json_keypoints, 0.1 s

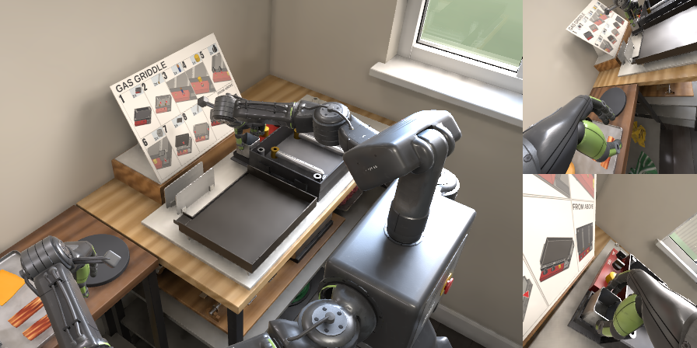R 646 -367 974, 0 -12 -99, 2 -99 12, 51, tips 15 11 125, 24 77 125, 6 77 126, -10 43 56, -22 42 51. L 542 323 1055, 2 0 -100, -66 75 -1, 36, tips 15 -22 124, 24 -72 125, 6 -73 125, -10 -40 66, -22 -39 59. Base. Camera -141 675 1929, 44 -63 -64, -81 -59 2
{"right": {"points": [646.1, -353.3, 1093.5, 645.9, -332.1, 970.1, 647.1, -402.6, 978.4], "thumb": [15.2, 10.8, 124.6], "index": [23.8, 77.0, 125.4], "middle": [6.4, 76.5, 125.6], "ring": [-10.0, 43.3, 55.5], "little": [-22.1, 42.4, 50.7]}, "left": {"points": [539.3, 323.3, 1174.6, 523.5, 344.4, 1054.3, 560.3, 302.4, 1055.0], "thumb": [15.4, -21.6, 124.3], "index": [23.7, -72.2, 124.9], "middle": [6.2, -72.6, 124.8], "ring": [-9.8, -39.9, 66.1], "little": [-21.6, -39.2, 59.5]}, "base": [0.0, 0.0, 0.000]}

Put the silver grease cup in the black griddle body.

{"right": {"points": [645.9, -353.6, 1089.5, 645.8, -339.8, 967.1, 646.7, -395.4, 973.6], "thumb": [15.1, 23.2, 123.6], "index": [23.4, 71.5, 124.8], "middle": [6.2, 70.2, 124.3], "ring": [-10.1, 43.5, 55.4], "little": [-21.7, 42.4, 50.7]}, "left": {"points": [539.5, 323.2, 1174.6, 523.8, 344.6, 1054.3, 560.6, 302.5, 1055.0], "thumb": [15.8, -21.8, 124.3], "ring": [-10.0, -39.9, 65.4], "little": [-21.3, -39.3, 58.7]}}
